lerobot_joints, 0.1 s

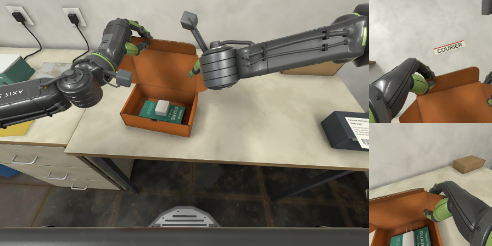R joints 110 26 -109 120 47 -81 159, 521 -35 190, 46 47 -75, 73 -69 2, 38, tips 14 24 124, 25 76 124, 6 78 125, -10 40 64, -22 39 57. L joints 79 58 -86 127 -15 -47 113, 543 108 271, 72 -48 -49, -58 -3 -82, 0, tips 15 -40 123, 25 -52 125, 5 -53 125, -10 -42 56, -22 -42 51. Torso joints 407. Base. Head 0 55. Camera 95 1 515, 57 0 -82, 0 -100 0
{"right_j1.pos": 110.3, "right_j2.pos": 26.4, "right_j3.pos": -109.4, "right_j4.pos": 119.5, "right_j5.pos": 46.5, "right_j6.pos": -80.8, "right_j7.pos": 159.4, "right_grip.pos": 40, "right_thumb_x.pos": 14.3, "right_thumb_y.pos": 23.8, "right_thumb_z.pos": 124.3, "right_index_x.pos": 24.7, "right_index_y.pos": 76.1, "right_index_z.pos": 124.3, "right_middle_x.pos": 5.6, "right_middle_y.pos": 78.0, "right_middle_z.pos": 124.8, "right_ring_x.pos": -9.9, "right_ring_y.pos": 40.2, "right_ring_z.pos": 63.7, "right_little_x.pos": -21.6, "right_little_y.pos": 39.1, "right_little_z.pos": 56.6, "left_j1.pos": 79.5, "left_j2.pos": 58.1, "left_j3.pos": -85.6, "left_j4.pos": 127.3, "left_j5.pos": -15.3, "left_j6.pos": -47.3, "left_j7.pos": 113.0, "left_grip.pos": 0, "left_thumb_x.pos": 14.9, "left_thumb_y.pos": -40.4, "left_thumb_z.pos": 123.4, "left_index_x.pos": 24.5, "left_index_y.pos": -52.2, "left_index_z.pos": 125.1, "left_middle_x.pos": 5.4, "left_middle_y.pos": -52.5, "left_middle_z.pos": 125.2, "left_ring_x.pos": -10.3, "left_ring_y.pos": -42.0, "left_ring_z.pos": 56.1, "left_little_x.pos": -21.8, "left_little_y.pos": -41.5, "left_little_z.pos": 51.0, "t1.pos": 406.6, "forward.pos": 0.0, "left.pos": 0.0, "turn_left.pos": 0.0, "pan.pos": 0.0, "tilt.pos": 55.0}

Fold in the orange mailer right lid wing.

{"right_j1.pos": 110.1, "right_j2.pos": 25.1, "right_j3.pos": -108.8, "right_j4.pos": 119.5, "right_j5.pos": 46.9, "right_j6.pos": -81.7, "right_j7.pos": 160.1, "right_grip.pos": 38, "right_thumb_x.pos": 14.3, "right_thumb_y.pos": 23.1, "right_thumb_z.pos": 124.4, "right_index_x.pos": 24.7, "right_index_y.pos": 72.1, "right_index_z.pos": 125.3, "right_middle_x.pos": 5.6, "right_middle_y.pos": 74.1, "right_middle_z.pos": 124.8, "right_ring_x.pos": -9.8, "right_ring_y.pos": 40.2, "right_ring_z.pos": 65.3, "right_little_x.pos": -21.3, "right_little_y.pos": 38.9, "right_little_z.pos": 58.6, "left_j1.pos": 79.5, "left_j2.pos": 58.0, "left_j3.pos": -85.6, "left_j4.pos": 127.3, "left_j5.pos": -15.4, "left_j6.pos": -47.7, "left_j7.pos": 112.8, "left_grip.pos": 0, "left_thumb_x.pos": 19.7, "left_thumb_y.pos": -74.1, "left_thumb_z.pos": 105.6, "left_index_x.pos": 19.5, "left_index_y.pos": -34.6, "left_index_z.pos": 116.4, "left_middle_x.pos": 4.4, "left_middle_y.pos": -35.5, "left_middle_z.pos": 114.2, "left_ring_x.pos": -10.5, "left_ring_y.pos": -42.2, "left_ring_z.pos": 55.9, "left_little_x.pos": -21.4, "left_little_y.pos": -41.5, "left_little_z.pos": 50.8, "t1.pos": 406.7, "forward.pos": 0.0, "left.pos": -0.1, "turn_left.pos": 0.0, "pan.pos": -0.1, "tilt.pos": 54.9}
